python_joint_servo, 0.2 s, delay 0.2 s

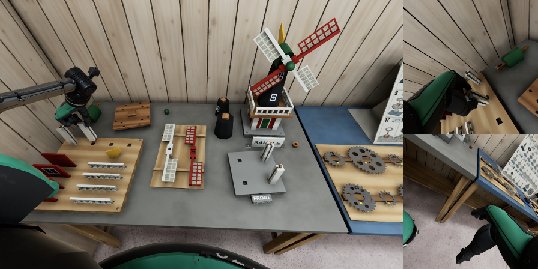R joints -48 -1 46 108 68 -51 -64, 115 -449 797, 1 1 -100, 100 0 1, 96, tips 15 -12 123, 21 106 124, 4 106 125, -13 107 122, -28 104 102. L joints 45 76 -61 85 47 -89 118, 391 591 971, 0 0 -100, 25 -97 0, 6, tips 16 -32 124, 15 -62 125, 6 -44 67, -9 -40 59, -21 -40 54. Torso joints 399. Base. Head 17 49. Camera 79 24 1454, 62 19 -76, 30 -96 0
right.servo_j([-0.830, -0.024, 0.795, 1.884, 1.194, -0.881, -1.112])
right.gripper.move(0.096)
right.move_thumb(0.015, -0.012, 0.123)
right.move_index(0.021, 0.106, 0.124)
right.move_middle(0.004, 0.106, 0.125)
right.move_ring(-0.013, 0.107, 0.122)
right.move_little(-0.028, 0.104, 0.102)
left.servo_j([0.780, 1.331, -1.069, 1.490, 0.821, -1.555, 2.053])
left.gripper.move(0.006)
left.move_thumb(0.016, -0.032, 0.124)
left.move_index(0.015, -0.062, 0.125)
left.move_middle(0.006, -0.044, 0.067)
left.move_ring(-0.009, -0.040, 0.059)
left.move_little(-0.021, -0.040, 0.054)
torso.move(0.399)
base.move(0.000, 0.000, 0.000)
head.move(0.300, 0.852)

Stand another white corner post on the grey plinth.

right.servo_j([-0.831, -0.025, 0.796, 1.888, 1.194, -0.883, -1.110])
left.servo_j([0.843, 1.324, -1.116, 1.763, 0.774, -1.651, 2.076])
left.gripper.move(0.000)
left.move_thumb(0.017, -0.051, 0.117)
left.move_index(0.018, -0.044, 0.118)
left.move_middle(0.007, -0.044, 0.064)
left.move_ring(-0.010, -0.042, 0.057)
left.move_little(-0.021, -0.041, 0.051)
torso.move(0.398)
head.move(0.298, 0.850)
